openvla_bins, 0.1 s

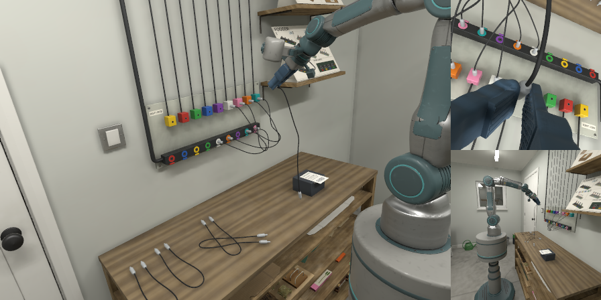R 180 -247 1045, -49 50 71, -66 32 -68, 8. Base. Camera 716, -9 -93 -35

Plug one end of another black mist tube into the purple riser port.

128 128 127 128 128 128 0 131 146 128
